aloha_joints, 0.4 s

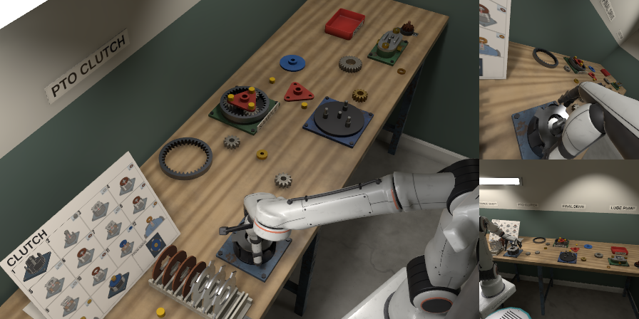R joints -45 -3 121 -63 71 80, 473 227 68, 2 0 -100, 83 -55 1, 136, tips 21 -12 176, 34 145 178, 9 146 178, -14 57 94, -31 56 85. Torso joints 399. Base. Camera -159 778 1275, 53 -42 -73, -62 -78 0
[-0.779, -0.057, 2.113, -1.100, 1.247, 1.395, 1.00, 0.021, -0.012, 0.176, 0.034, 0.145, 0.178, 0.009, 0.146, 0.178, -0.014, 0.057, 0.094, -0.031, 0.056, 0.085, 0.399, 0.000, 0.000, 0.000]

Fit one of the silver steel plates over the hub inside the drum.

[-0.779, -0.056, 2.115, -1.100, 1.245, 1.398, 0.94, 0.021, -0.007, 0.176, 0.034, 0.141, 0.178, 0.009, 0.140, 0.178, -0.014, 0.057, 0.093, -0.030, 0.056, 0.085, 0.399, 0.000, 0.000, 0.000]
